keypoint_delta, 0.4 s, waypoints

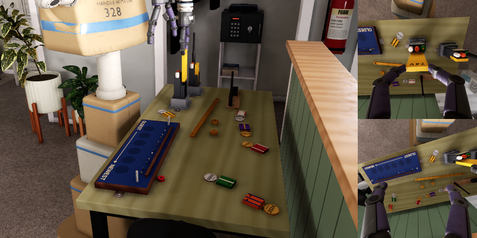R -49 200 1081, 0 100 0, 50 0 87, 126, tips 0 -74 146, 0 74 147. L 24 295 1301, 0 100 0, 20 0 98, 43, tips 0 29 146, 0 -30 146. Base. Camera 533, 0 42 91, 100 -1 0

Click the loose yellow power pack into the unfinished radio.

R500500500 L501500501498500485504500514t500483495i500525492 B500500500
